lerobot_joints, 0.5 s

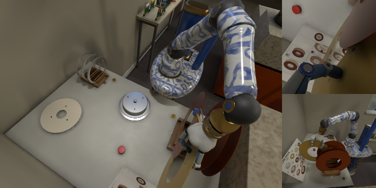R joints -48 29 -28 82 0 61 -60, 566 205 310, 25 -14 -96, 13 99 -11, 61, tips 0 16 126, 39 31 147, -39 31 147. Torso joints 579. Base. Camera 752 79 810, -53 -20 -82, -46 88 8
{"j1.pos": -48.0, "j2.pos": 29.3, "j3.pos": -28.5, "j4.pos": 82.3, "j5.pos": 0.2, "j6.pos": 61.0, "j7.pos": -59.8, "grip.pos": 43, "thumb_x.pos": 0.0, "thumb_y.pos": 16.1, "thumb_z.pos": 126.3, "index_x.pos": 39.1, "index_y.pos": 30.6, "index_z.pos": 146.7, "middle_x.pos": -39.0, "middle_y.pos": 31.2, "middle_z.pos": 146.6, "t1.pos": 578.8, "forward.pos": 0.0, "left.pos": 0.0, "turn_left.pos": 0.0}

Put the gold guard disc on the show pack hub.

{"j1.pos": -47.8, "j2.pos": 28.3, "j3.pos": -28.4, "j4.pos": 79.8, "j5.pos": -0.2, "j6.pos": 64.2, "j7.pos": -60.0, "grip.pos": 43, "thumb_x.pos": 0.0, "thumb_y.pos": 27.2, "thumb_z.pos": 112.1, "index_x.pos": 38.8, "index_y.pos": 20.7, "index_z.pos": 146.6, "middle_x.pos": -38.6, "middle_y.pos": 22.1, "middle_z.pos": 146.7, "t1.pos": 578.9, "forward.pos": 0.1, "left.pos": 0.0, "turn_left.pos": 0.0}
